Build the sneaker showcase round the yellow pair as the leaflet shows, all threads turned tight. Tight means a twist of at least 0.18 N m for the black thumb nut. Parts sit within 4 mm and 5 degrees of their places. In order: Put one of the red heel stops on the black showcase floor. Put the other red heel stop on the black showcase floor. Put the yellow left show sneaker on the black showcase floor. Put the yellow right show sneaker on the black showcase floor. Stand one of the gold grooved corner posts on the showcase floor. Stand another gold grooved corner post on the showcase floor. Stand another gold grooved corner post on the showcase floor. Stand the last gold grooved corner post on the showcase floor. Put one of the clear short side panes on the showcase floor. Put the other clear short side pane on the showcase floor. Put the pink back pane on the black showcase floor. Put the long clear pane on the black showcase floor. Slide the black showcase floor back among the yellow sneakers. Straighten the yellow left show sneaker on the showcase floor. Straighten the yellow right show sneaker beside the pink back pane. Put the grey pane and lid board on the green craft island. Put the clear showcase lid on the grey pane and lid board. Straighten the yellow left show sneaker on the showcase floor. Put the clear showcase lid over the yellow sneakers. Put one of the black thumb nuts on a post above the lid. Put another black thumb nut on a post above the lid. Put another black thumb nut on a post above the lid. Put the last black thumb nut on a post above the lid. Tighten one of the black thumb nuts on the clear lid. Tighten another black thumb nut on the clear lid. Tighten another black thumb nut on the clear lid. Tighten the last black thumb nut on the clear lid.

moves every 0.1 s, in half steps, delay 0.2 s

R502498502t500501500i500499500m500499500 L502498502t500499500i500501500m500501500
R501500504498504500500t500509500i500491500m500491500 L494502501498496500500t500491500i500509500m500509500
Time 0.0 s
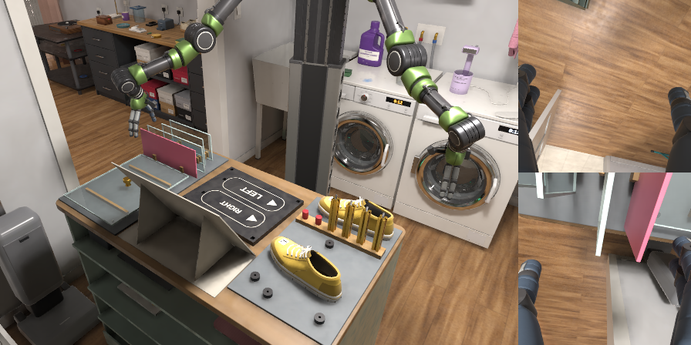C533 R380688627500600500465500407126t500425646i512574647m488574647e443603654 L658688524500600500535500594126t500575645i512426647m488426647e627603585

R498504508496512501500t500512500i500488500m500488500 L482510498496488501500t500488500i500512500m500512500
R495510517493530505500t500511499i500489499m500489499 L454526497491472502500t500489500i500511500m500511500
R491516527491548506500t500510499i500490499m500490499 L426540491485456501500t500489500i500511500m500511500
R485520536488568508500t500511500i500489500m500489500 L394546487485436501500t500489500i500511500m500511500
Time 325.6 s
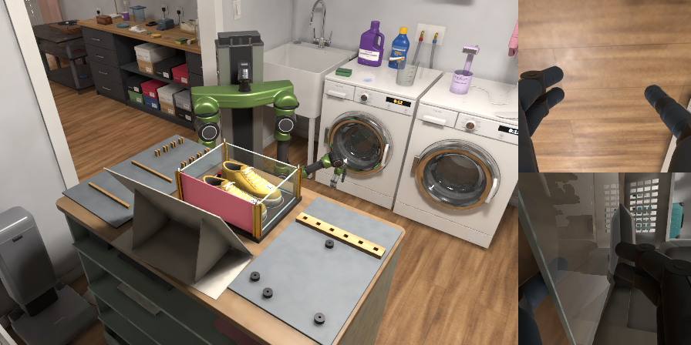C533 R327918655462524411490403478047t500454645i512518647m488517646e411835725 L627859766500600500569500573082t500550646i512452647m488451647e536838755

Ri500494500m500495500
Ri500494500m500495500
Ri500494500m500495500
Ri500494500m500495500
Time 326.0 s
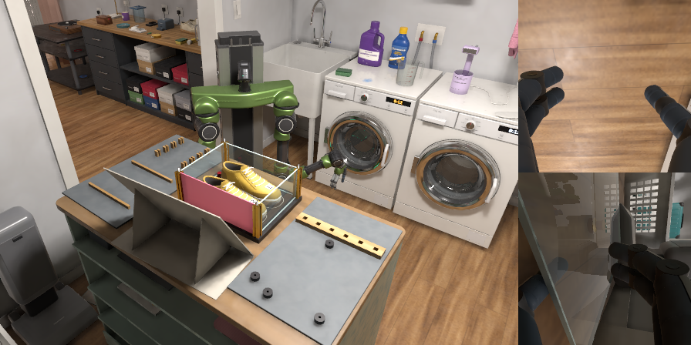C533 R327918655462524411490403478041t500454645i512512647m488512646e411835725 L627859766500600500569500573082t500550646i512452647m488451647e536838755

Ri500495500m500495500
Rm500495500
Rt500508500i500495497m500496498
Rt500519498i500489494m500491495
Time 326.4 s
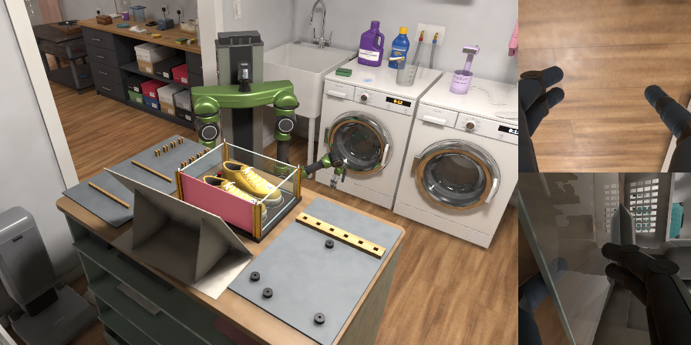C533 R327918655462524411490403478035t500454645i512505647m488507647e411835725 L627859766500600500569500573082t500550646i512452647m488451647e536838755

Rt500528494i500483490m500485491
Rt500525493i500485491m500485491
Rt500522493i500485493m500484493
Rm500487496
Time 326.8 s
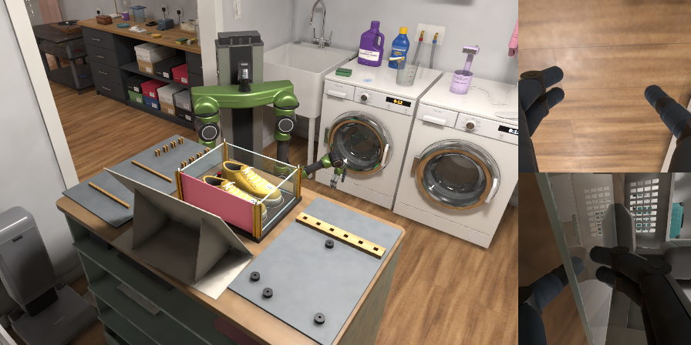C533 R327918655462524411490403478009t500471644i512495641m488497642e411835725 L627859766500600500569500573082t500550646i512452647m488451647e536838755

hold
Rt500519493i500487493
R502492502t500521493i500488493m500489494
R504480509
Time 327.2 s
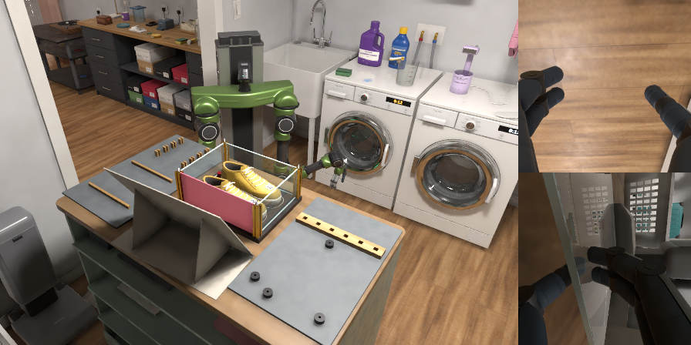C533 R327918655462524411490403478000t500474643i512491641m488492642e412835725 L627859766500600500569500573082t500550646i512452647m488451647e536838755

R509464518502500498500
R511448527505500497500
R513434529509500498500
R511422527511500496500
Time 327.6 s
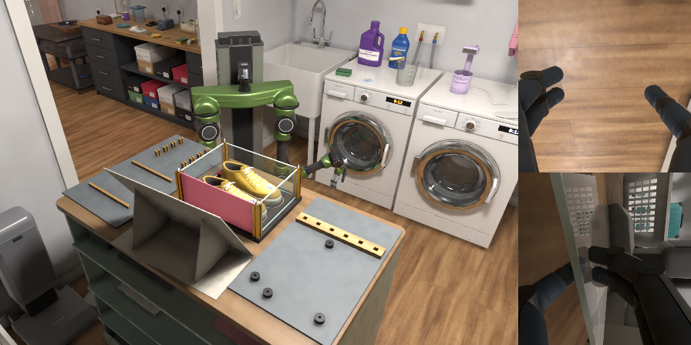C533 R328914657462525411490403477000t500475643i512492642m488492642e415836726 L627859766500600500569500573082t500550646i512452647m488451647e536838755

R510418522516500493500i500487491
R507416518520500492500
R504414513524500491500
R502414511526500491500
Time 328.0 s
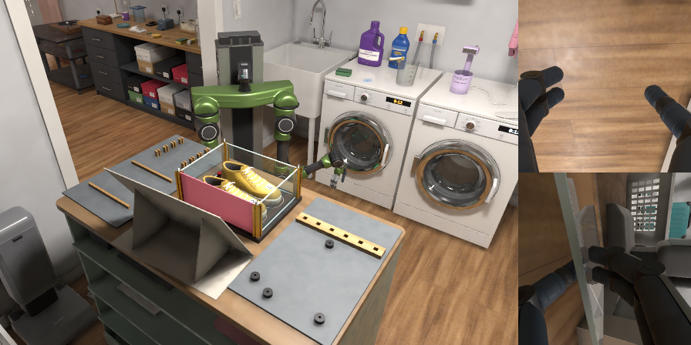C533 R330901662463534413486406469000t500475643i512492642m488492642e425837730 L627859766500600500569500573082t500550646i512452647m488451647e536838755

R502414509527500489500
R502416509527500487500
R503422507525500489500
R503436505522498492500i500486490m500488492
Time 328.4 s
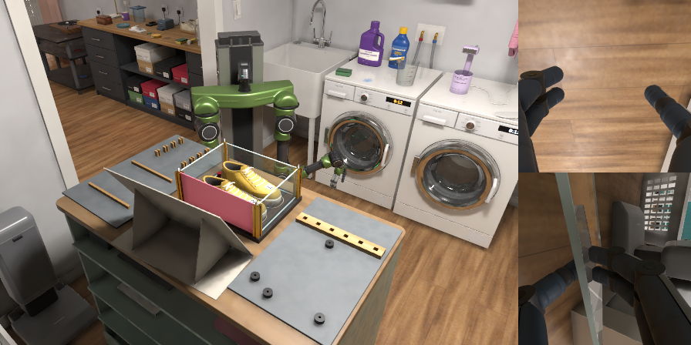C533 R331887664466550421480413454000t500475643i512492642m488492643e427838731 L627859766500600500569500573082t500550646i512452647m488451647e536838755

R502456502515498495500
R500476502
R500490500502500498500
hold
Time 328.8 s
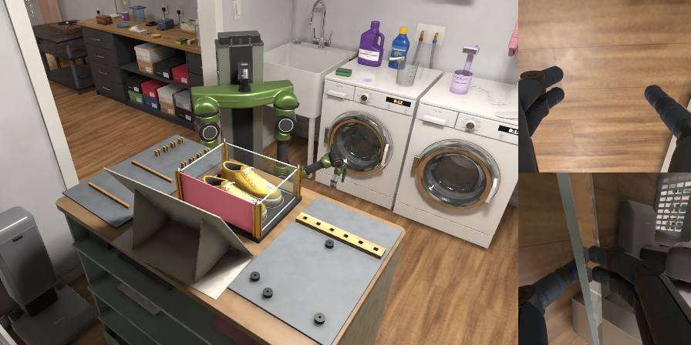C533 R332877665469562428476421443000t500475643i512492642m488492643e424837729 L627859766500600500569500573082t500550646i512452647m488451647e536838755

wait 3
L500498500
Re502494500 L500494500e500494500
Re502488500 L500488500e500488500
Re502482500 L500484502e498482500
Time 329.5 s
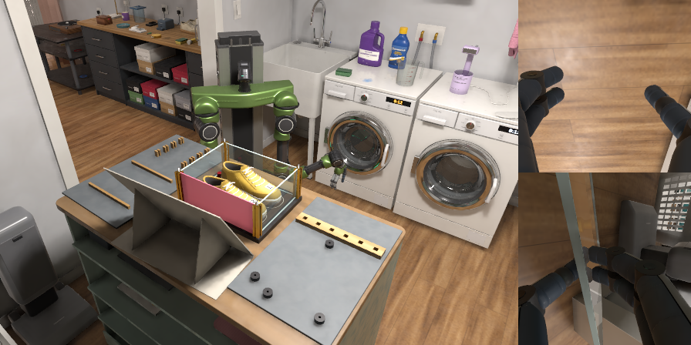C533 R332877665469562428475422443000t500475643i512492642m488492643e423837729 L627859766500600500569500573082t500550646i512452647m488451647e536838755

Re502478500 L500480502e498478500
Re502474500 L500476502e500474500
Re502472500 L500472500e500470500
Re502468500 L500468500e500468500
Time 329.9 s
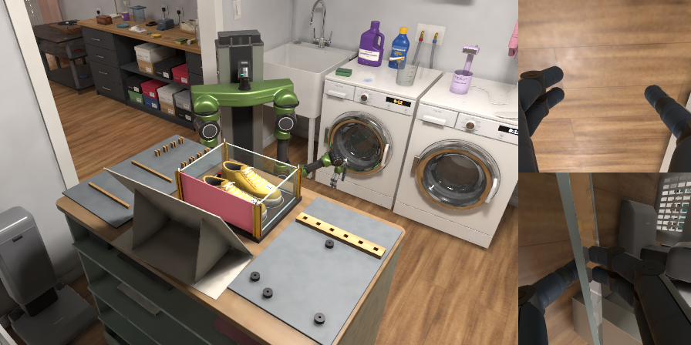C533 R332877665469562428475422443000t500475643i512492642m488492643e423835729 L627856766500600500569500573082t500550646i512452647m488451647e536835755

R500500502e502464500 L500464500e500464500
Re502460500 L500462500e500460500
Re500456500 L500458500e500456500
R502498500i500485490m500487492e500454500 L500456500e500454500
